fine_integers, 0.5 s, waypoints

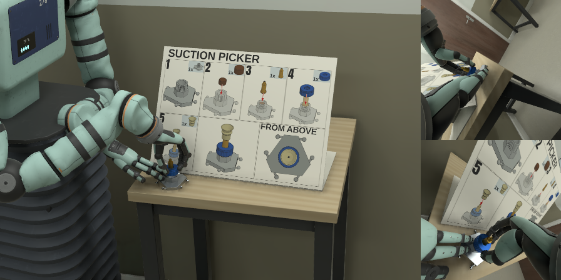R 410 -3 45, 1 0 -100, 60 80 0, 24, tips 9 23 104, 20 63 105, 5 55 104. L 304 6 -15, 11 24 -96, -99 -2 -12, 25, tips 47 -87 63, 22 -120 81, 3 -128 87. Base. Camera 1040 -1273 827, -34 82 -45, 93 36 -5
41038,-274,4492,10002,29712,28,2373,871,2267,10384,1955,6296,10499,489,5504,10414,30404,641,-1454,-20813,20033,1299,2455,4660,-8694,6275,2205,-12028,8148,319,-12792,8651,0,0,0

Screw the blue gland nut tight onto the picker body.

40627,134,4336,-3890,31120,26,4621,1457,914,10412,1956,6932,10499,560,6981,10466,30153,928,-3211,-21022,20693,2719,1032,4663,-8691,6277,2805,-9628,9948,1119,-11292,9951,4,10,-4
